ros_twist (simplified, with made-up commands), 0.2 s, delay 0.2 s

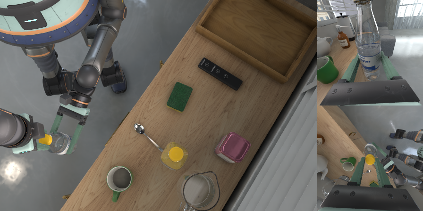R 489 -1 273, 0 0 -100, -100 -5 0, 31. L 493 -4 132, 80 -55 -25, -57 -82 1, 56. Camera 624 279 1039, -21 4 -98, 19 98 0

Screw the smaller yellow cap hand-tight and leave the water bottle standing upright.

right_twist: {linear: {x: 0.000, y: 0.000, z: 0.000}, angular: {x: 0.00, y: 0.00, z: 0.00}}
right_gripper: {position: 0.050}
left_twist: {linear: {x: 0.000, y: 0.000, z: 0.000}, angular: {x: 0.00, y: 0.00, z: 0.00}}
left_gripper: {position: 0.051}
